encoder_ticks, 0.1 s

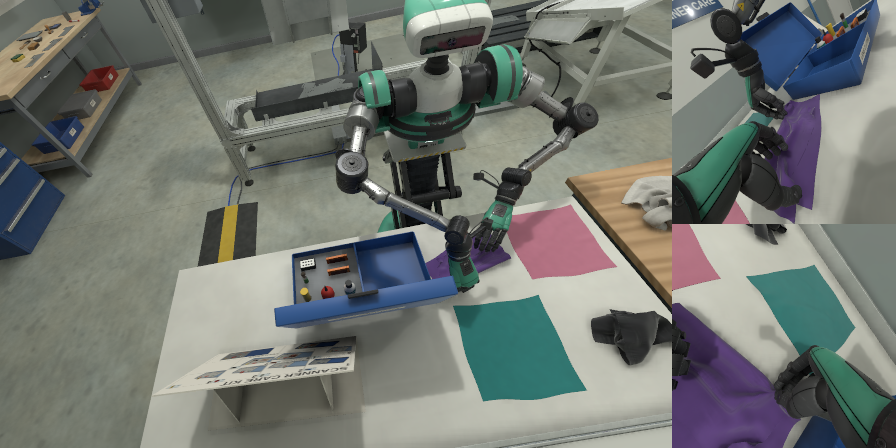R joints 88 26 -95 78 -107 65 -144, 562 -65 884, -29 -12 -95, 90 31 -31, 0, tips 15 41 123, 21 53 126, 4 52 125, -13 47 121, -28 50 109. L joints 44 56 -64 124 34 -42 31, 445 58 890, 20 -18 -96, -72 64 -27, 54, tips 15 -12 125, 21 -81 125, 4 -81 125, -12 -82 122, -28 -84 110. Torso joints 280. Base. Camera 974 -364 1781, -62 -4 -78, 12 98 -14
3044,2349,962,2934,831,2785,415,0,15,41,123,21,53,126,4,52,125,-13,47,121,-28,50,109,2554,2684,1322,3460,2440,1573,2401,54,15,-12,125,21,-81,125,4,-81,125,-12,-82,122,-28,-84,110,280,0,0,2048

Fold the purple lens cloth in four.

3044,2350,962,2935,831,2785,415,0,16,55,118,20,44,122,5,49,123,-13,47,121,-28,50,109,2547,2682,1320,3454,2432,1581,2401,54,15,-12,125,21,-81,125,4,-81,126,-12,-82,122,-28,-84,110,280,0,0,2048
